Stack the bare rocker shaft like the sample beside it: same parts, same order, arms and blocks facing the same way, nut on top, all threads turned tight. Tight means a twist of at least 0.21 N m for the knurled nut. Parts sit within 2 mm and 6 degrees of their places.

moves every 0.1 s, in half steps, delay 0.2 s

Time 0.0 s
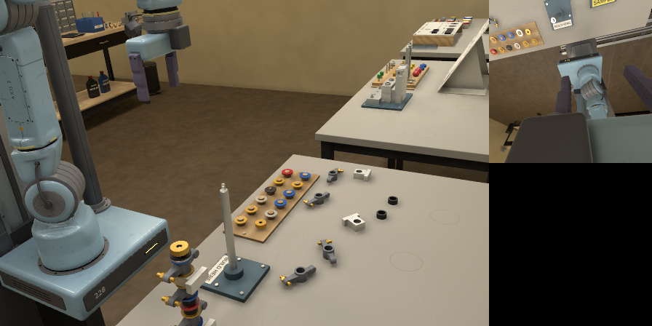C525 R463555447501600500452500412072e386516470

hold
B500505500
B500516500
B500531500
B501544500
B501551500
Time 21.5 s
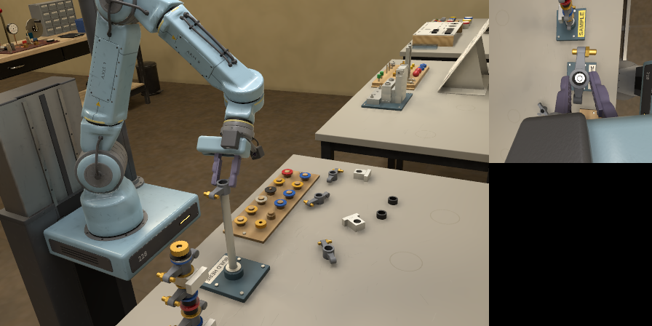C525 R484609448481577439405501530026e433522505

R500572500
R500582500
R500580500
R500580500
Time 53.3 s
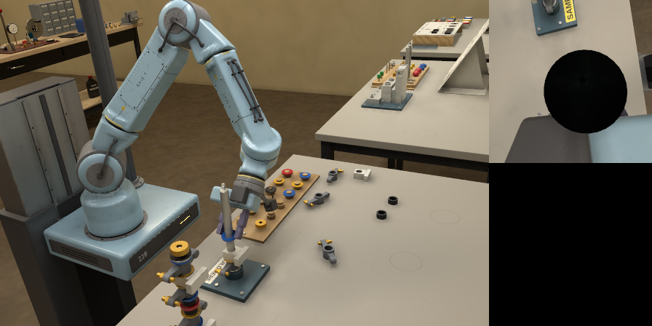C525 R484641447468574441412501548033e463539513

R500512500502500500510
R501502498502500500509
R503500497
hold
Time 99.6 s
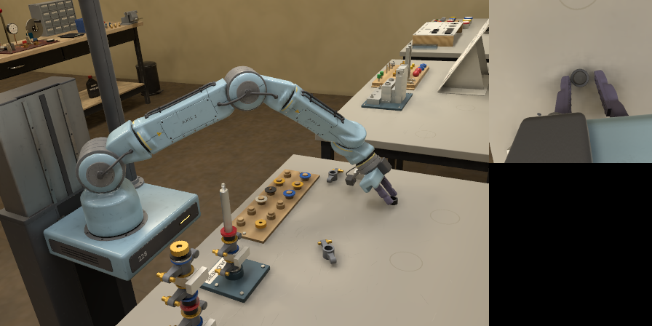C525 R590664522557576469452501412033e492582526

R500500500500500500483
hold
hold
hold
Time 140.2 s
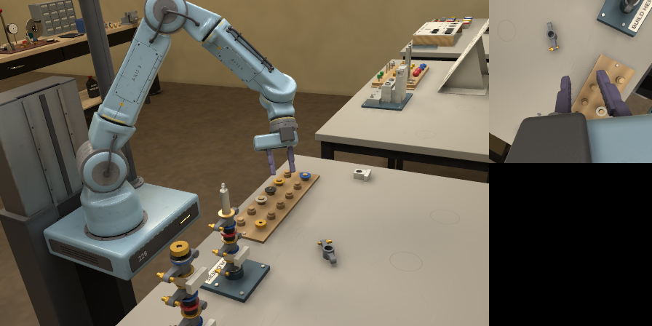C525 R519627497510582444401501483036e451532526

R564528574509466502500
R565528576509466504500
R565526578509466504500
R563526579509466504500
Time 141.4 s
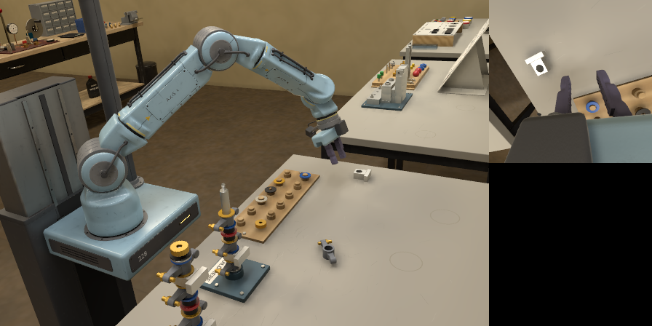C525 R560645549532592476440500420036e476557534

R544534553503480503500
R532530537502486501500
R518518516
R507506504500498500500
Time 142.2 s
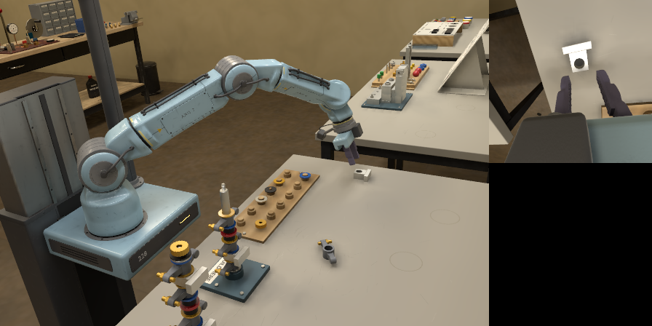C525 R572654564532594485456500410036e487578539

R516550490
R513536493
R507522494
R503512495
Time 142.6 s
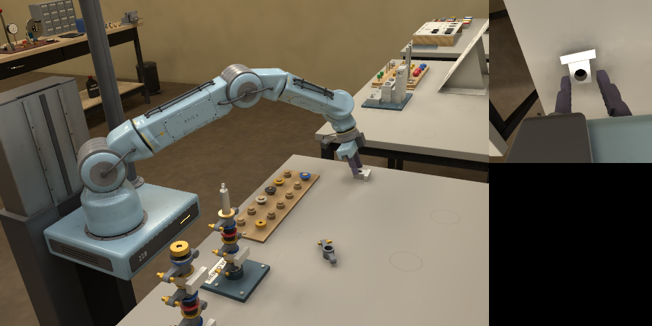C525 R574662563532594484456500410036e489584539

Re504502491
hold
hold
R500500500500500500483
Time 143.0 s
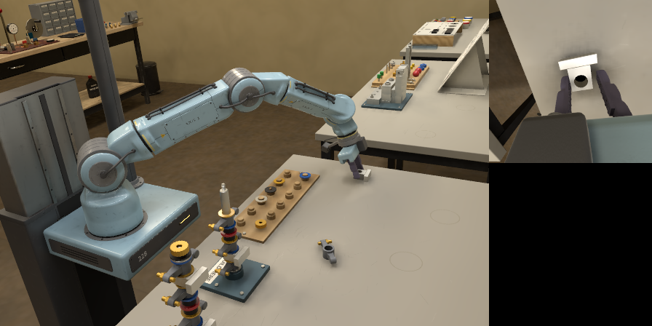C525 R575664562532594485456500410036e490587538

hold
hold
hold
hold
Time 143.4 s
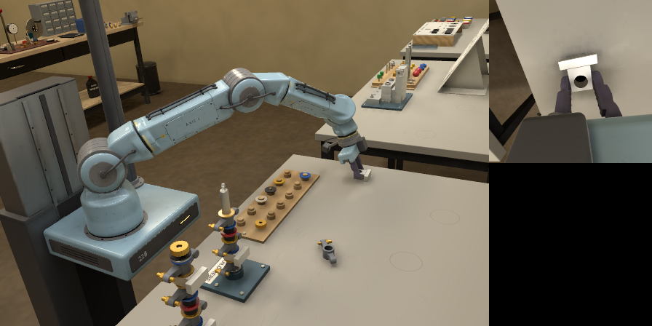C525 R575665562532594485456500410029e490587538

hold
R500484500
R497464497
R482446480
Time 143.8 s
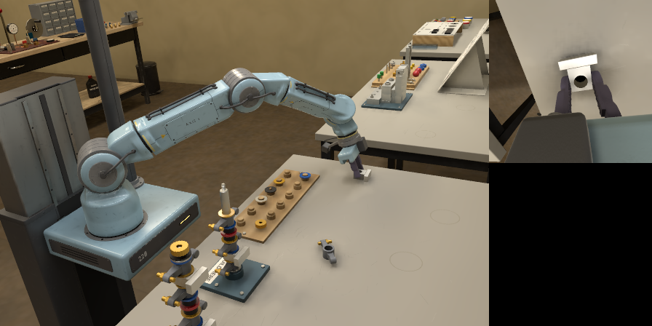C525 R575664562532594484456500410029e490587538

R467440461
R450440442
R442450432
R436454426500502500500
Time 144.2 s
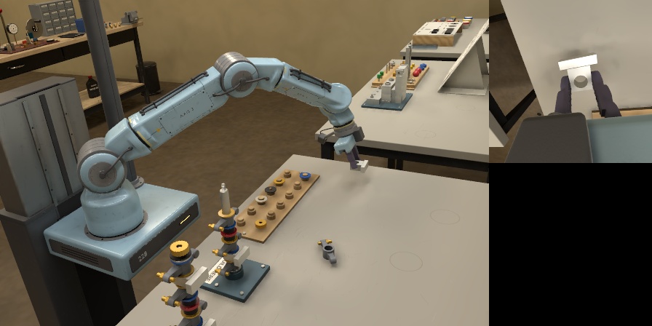C525 R570653556532593485456501410029e487575534

R436458425
R435458424
R435458424500502502500
R436460425
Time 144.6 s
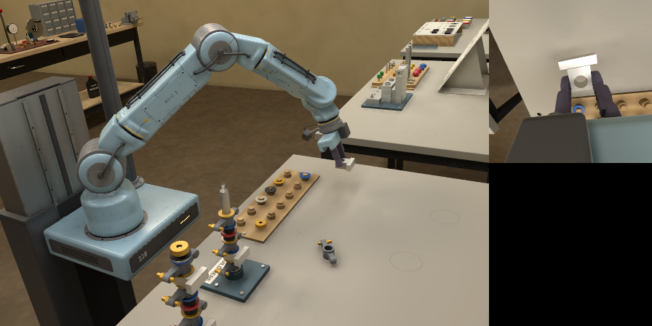C525 R556643540532593485455501411029e477555525

R435458424
R437456423
R440458426498502500500
R438460425
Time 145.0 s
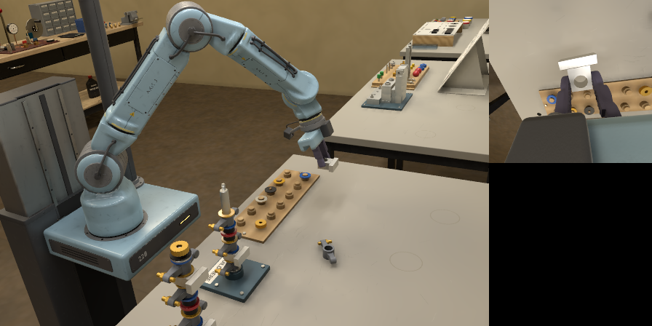C525 R542634523532594485454501411029e464540515

R435458424
R437458423
R440458426
R440458426500502502500
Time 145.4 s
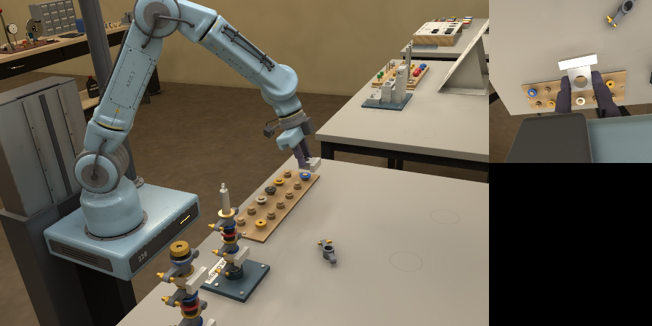C525 R528625506532593484453500411029e450529506

R440458425
R437458421500502500500
R437458423
R438458425
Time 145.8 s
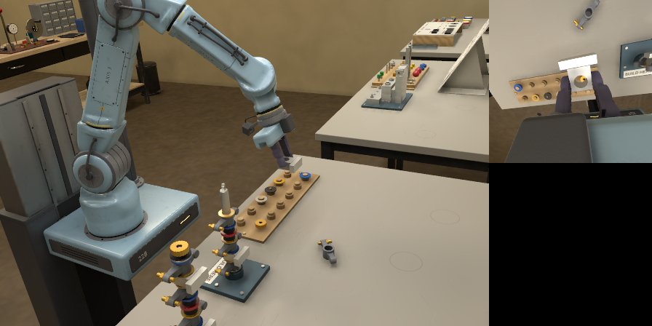C525 R515616490531594484453500412029e435522500

R438460425
R435462424
R435466424500502500500
R433472422
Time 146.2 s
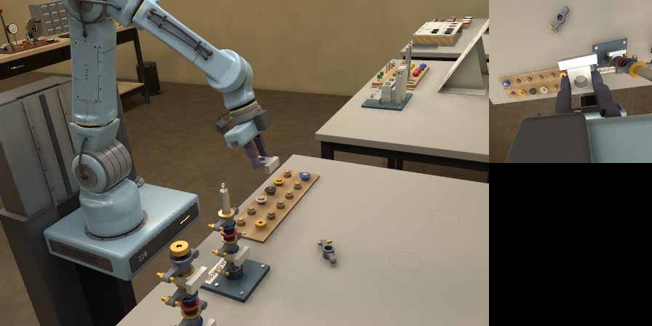C525 R501607473531594484452501412029e419518498

R433480424
R445494438
R462506454
R480506476
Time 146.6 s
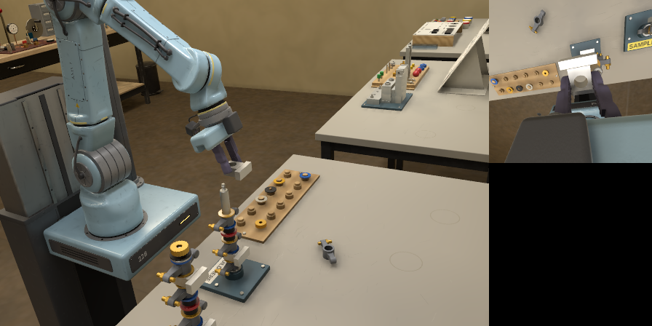C525 R486602457531594483451501413029e408516500

hold
hold
hold
R502514500
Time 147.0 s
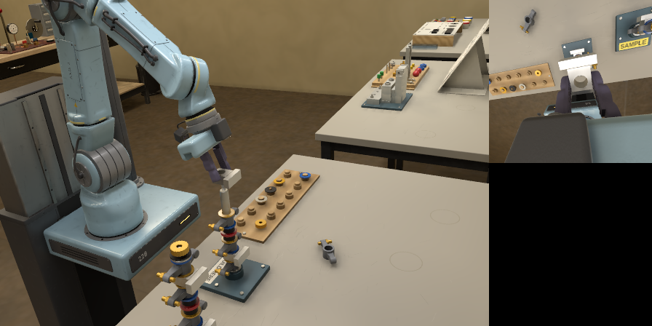C525 R482603453531594483452500413029e407516500

R502526500
R502526500
R500516500
R498514500
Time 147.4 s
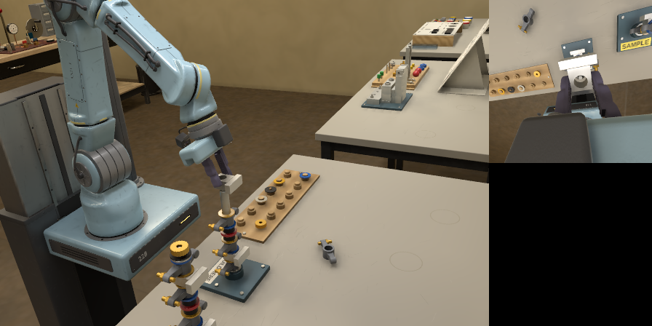C525 R483607452531594483452500413029e408516499

R500514500
hold
hold
hold
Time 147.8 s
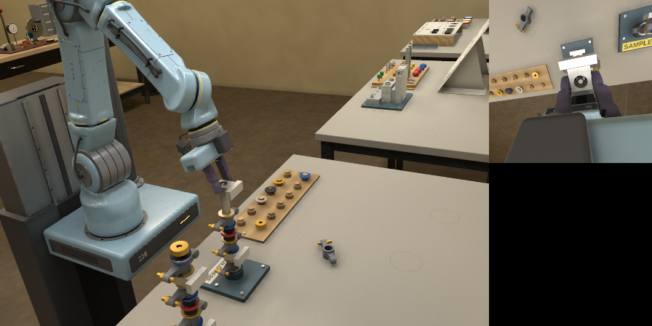C525 R483610452531594483452500412029e410517498

R500508500
R500520500
R500536500
R498544500
R500540500
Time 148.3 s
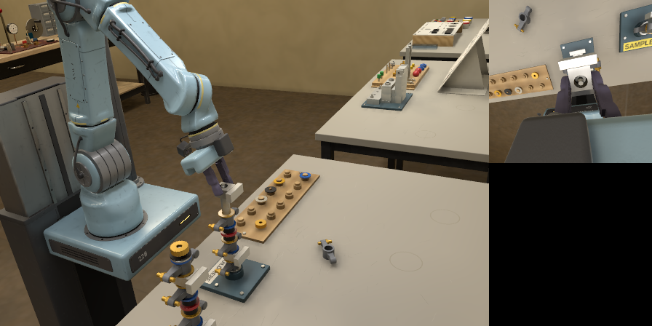C525 R483612452531594483452500413029e411517497

R500532500
R500520500
R500508500500500500510
R499502502500502500508
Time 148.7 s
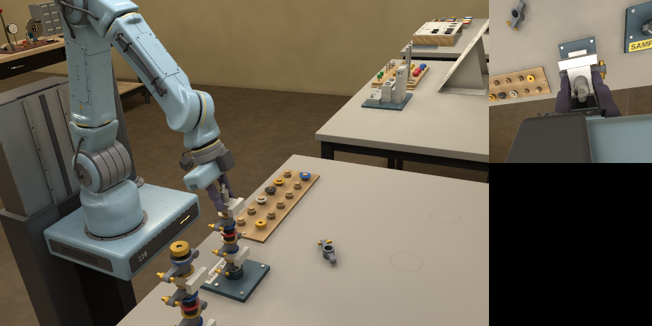C525 R483620452531594483452500412029e416518493

R501500504
hold
hold
hold
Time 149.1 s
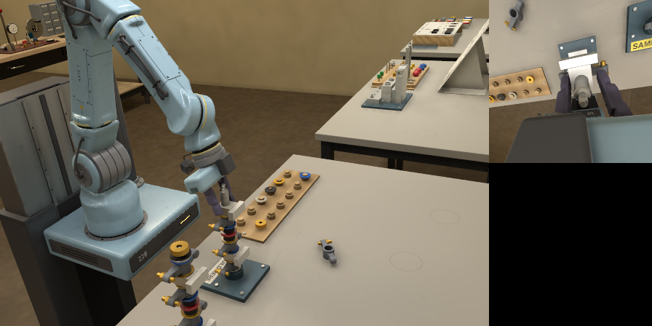C525 R483622453531594483451500413037e417518493

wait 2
R495486503
R489468507
R483452513
R479446522500498500506
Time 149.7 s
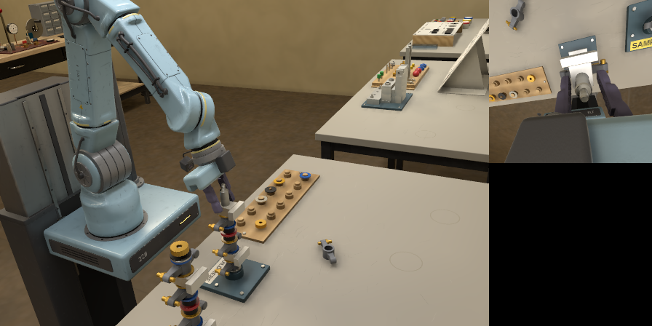C525 R482619453531594483451500413037e416518494

R475460548
R475482572500498502500
R490506589501492506500
R507524593504482507500
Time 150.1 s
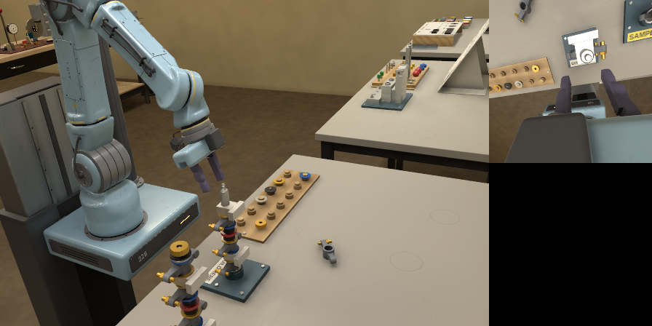C525 R477610461531594483452500412043e405516501

R524536593504478507500
R532540593504476509500
R537540588504474509500
R538540585504472509500
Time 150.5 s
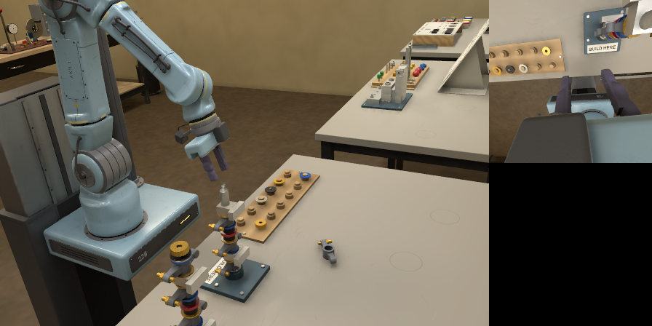C525 R480616481528595489463500407043e403516505

R537540588502472510500
R533540589503472512500
R531540591503472512500
R531538589501472512500
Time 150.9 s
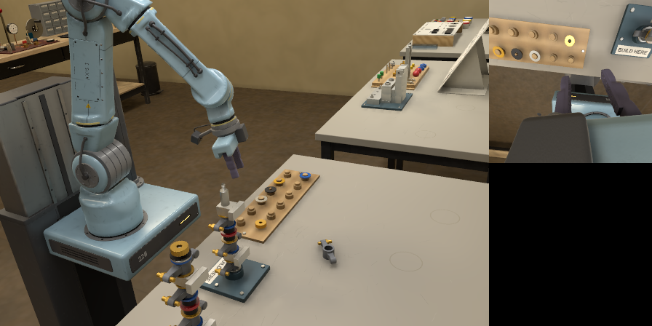C525 R488625501522597496483500401043e417517502

R531536591501472510500
R534536593501472510500
R535534588499472511500e580532513
R537534588499472511500
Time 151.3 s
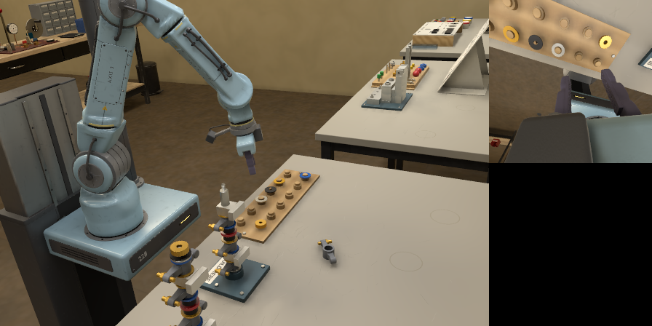C525 R495633521514599500504500400043e433522502

R538534585499474511500
R538536585498476509500
R540542583498478509500
R536548577500480506500
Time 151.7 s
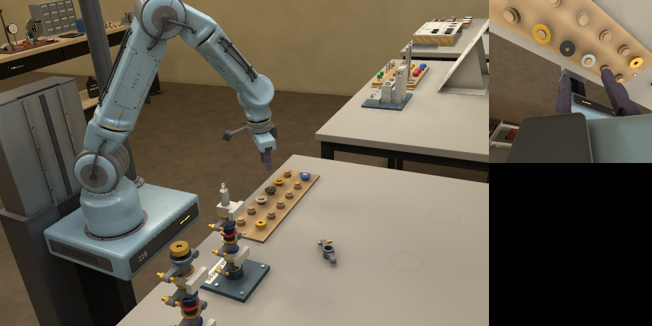C525 R503640540505600501525499403043e451530507

R525544560499488502500
R514538540
R507522521
hold
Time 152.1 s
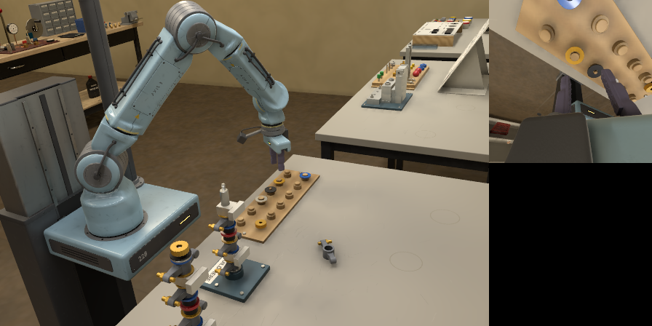C525 R510650555501600499536499407043e465541516

hold
hold
hold
hold
hold
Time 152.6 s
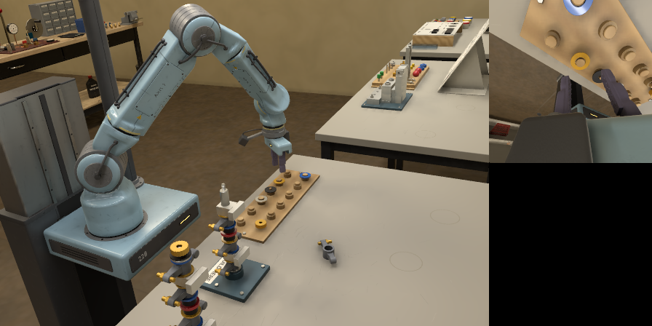C525 R510652556501600499536499407043e467543518

R501500498
hold
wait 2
R499524502
R499546502
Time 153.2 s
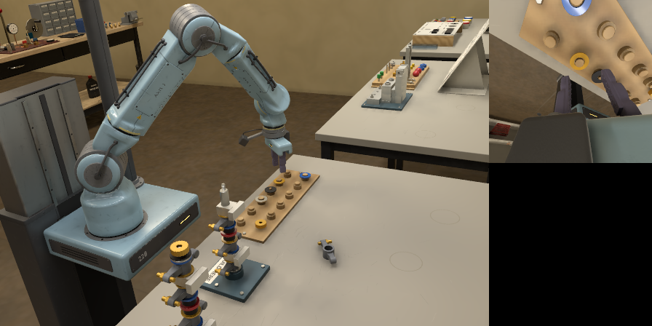C525 R510652556501600499536499407043e467543518

R500552502500500502500
R500540500
R500526498
R501512498
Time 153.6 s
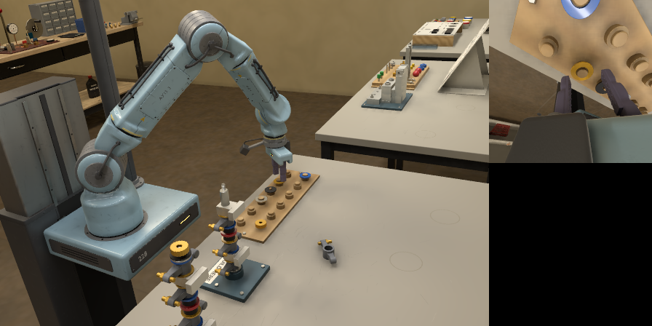C525 R510660556500600500536499407043e471547520

R501504498
hold
hold
R500500500500500500483
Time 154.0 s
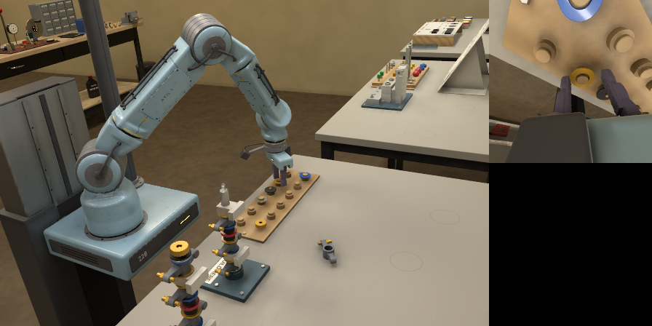C525 R510663556501600500536500407043e473549520

hold
hold
hold
hold
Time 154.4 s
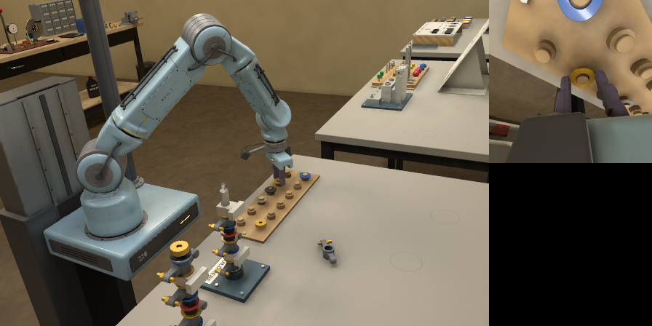C525 R510663556501600500536499407034e473549521

hold
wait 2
R500482498
R499464496
R494444477500504500500
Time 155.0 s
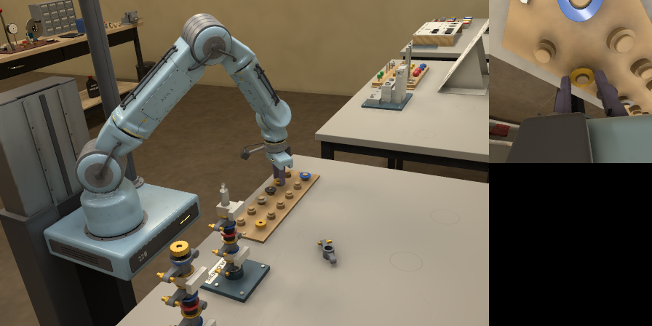C525 R510663556500600500536499407034e473549521

R489432455500508500500
R483430432500512500500
R478442421500518500500
R478448413500522500500
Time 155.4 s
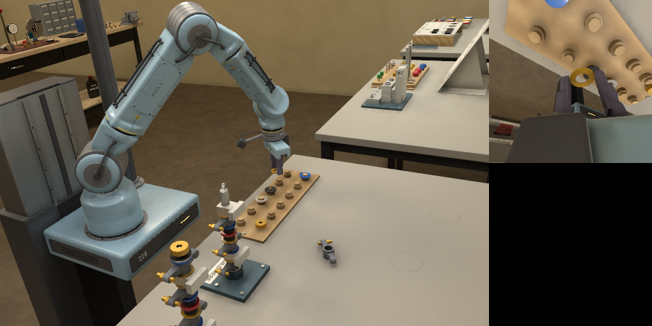C525 R509650549501600500532499405034e466541515

R476448407500524500500
R474450407500524502500
R474452407500524502500
R474452407500526500500
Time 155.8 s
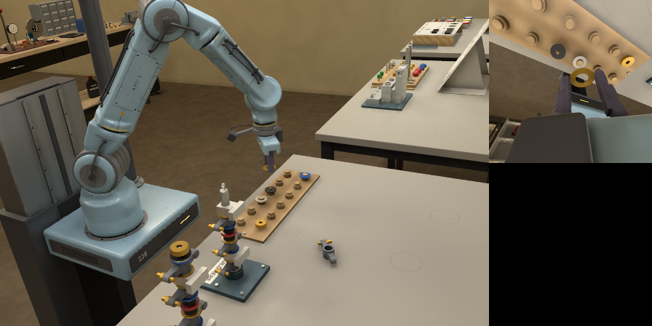C525 R503638530501600500516500401034e453531505

R475452409500526500500
R475450409498526500500
R475448409498526500500
R475446409500528500500
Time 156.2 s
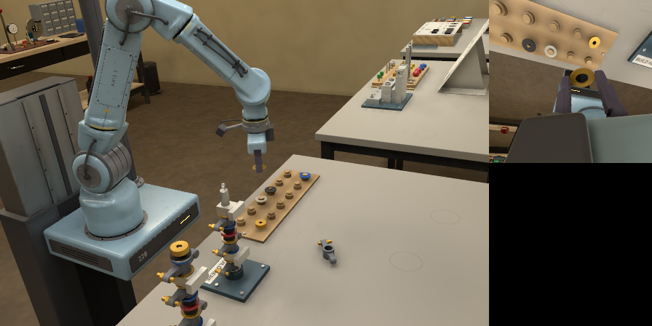C525 R498627509501600500496500400034e438524498

R475446411500526502500
R477448409500526502500
R477450411500524500500
R476452407498524500500
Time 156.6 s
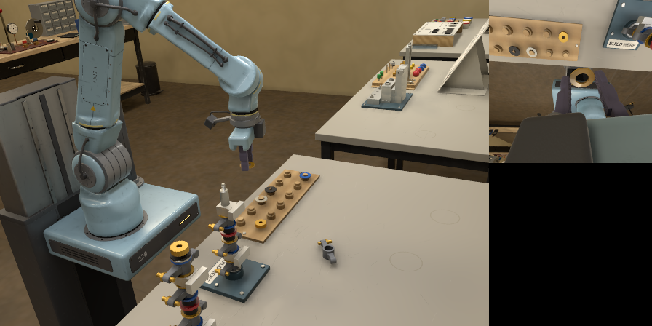C525 R492616490501600500477500403034e426520496

R476454405498524500500
R475468401500522500500
R474482404500520500500
R480500421500514500500
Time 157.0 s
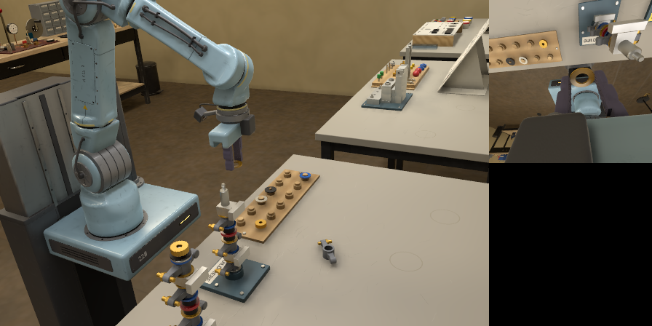C525 R487605469501600499459500409034e419518495

R485512442
R492510469
R498504490
hold
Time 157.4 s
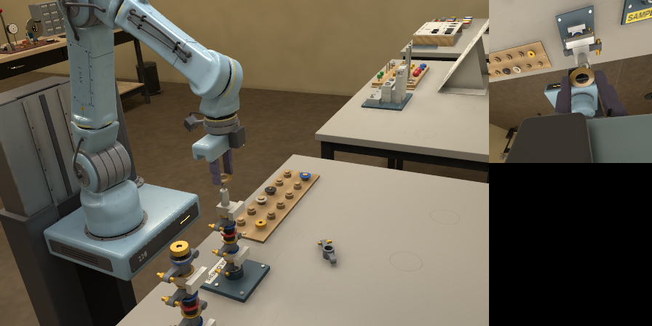C525 R482606454501600500452500412034e419519491

hold
hold
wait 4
R500514502
R500528500500502500500
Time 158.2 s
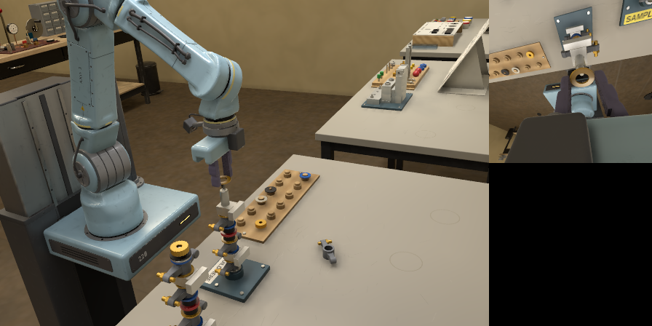C525 R482606453501600499452500412034e419519490

R502526500
R500518500
R500514500
R500512500
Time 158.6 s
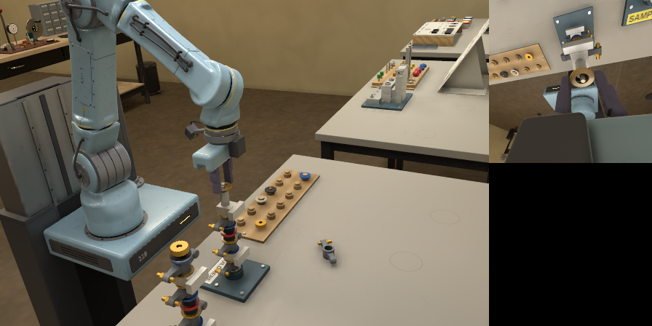C525 R483610453501600500451500413034e421519489

R500508500
R500504502500500500490
hold
hold
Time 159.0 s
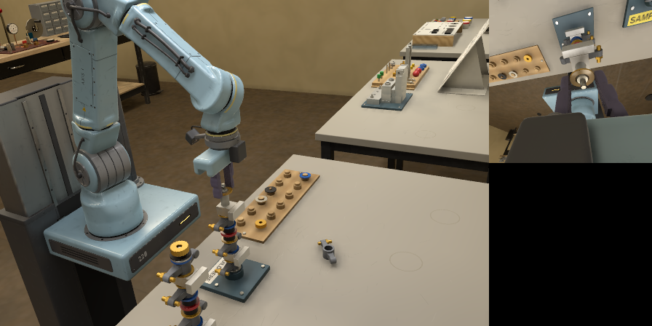C525 R483612453501600499451500413033e422520488

hold
hold
R500510500
R500522500
R500528500
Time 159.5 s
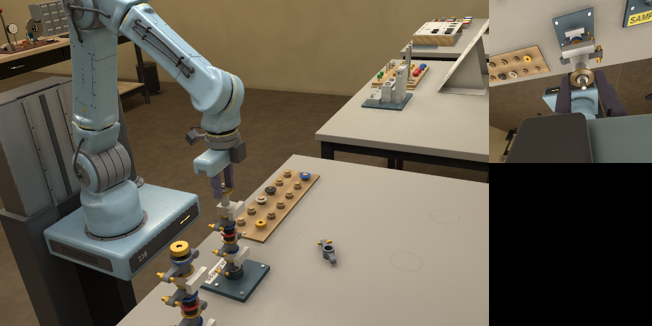C525 R483613453501600499451500413033e422520488

R500528500
R500520500
R500510500500500500510
R500502502500500500509
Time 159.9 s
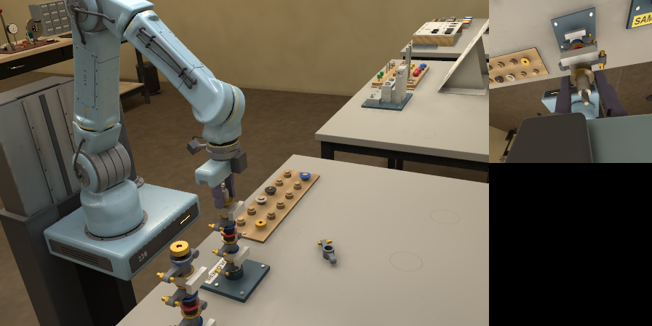C525 R483619453501600499451500413033e424521486

R501500504
hold
R500500502
hold
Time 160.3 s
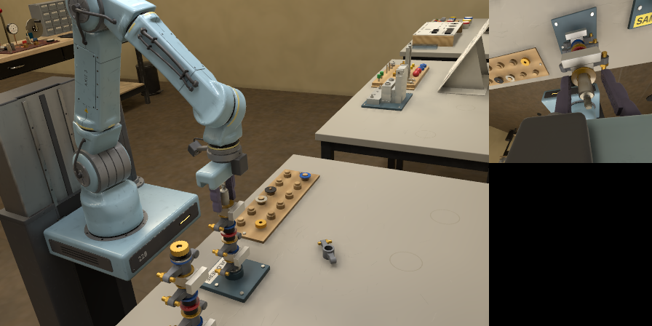C525 R483619454501600499451500413042e425521486

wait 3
R500484500
R500464500
R502442500
R508432500500504502500
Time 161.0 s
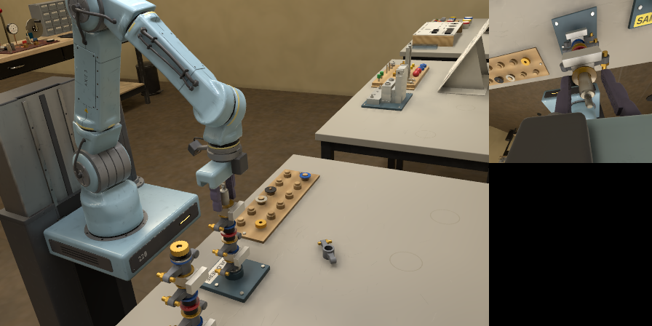C525 R483618454501600499451500413042e424521487

R530440503500510500500
R555464507500516500492
R577500509500524500500
R585532511500530500500
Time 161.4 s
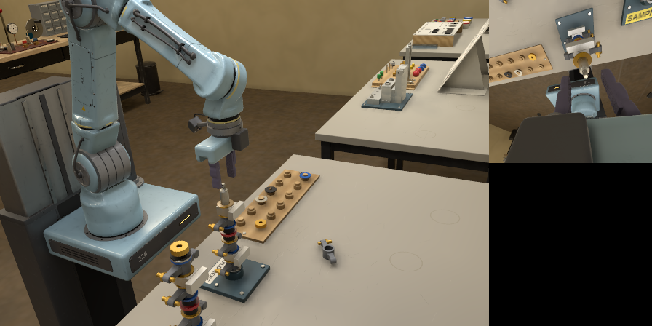C525 R485605454501600499448500414042e421519490

R580556513502532500500
R571570513502534500500
R567578514500536500500e574538475
R566578516500536500500
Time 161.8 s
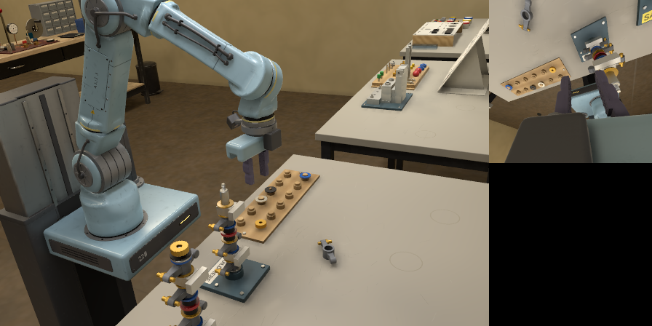C525 R503610456501600499432500427034e434524485

R566574514500534498500
R568574516500534498500
R566576516500534500500
R564578517500534500500
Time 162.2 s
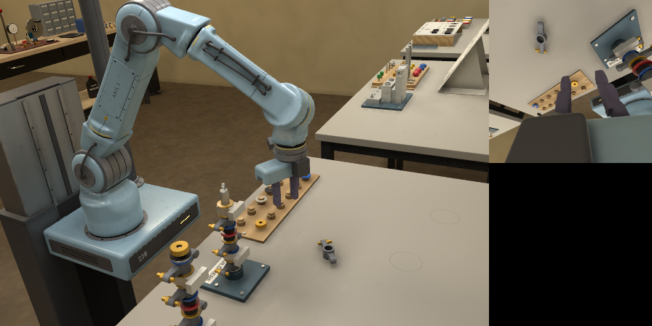C525 R517626459500600500415500448034e451533481

R562576515500532498500
R557578514500528498500
R544566512500522500500
R529548507500514500500
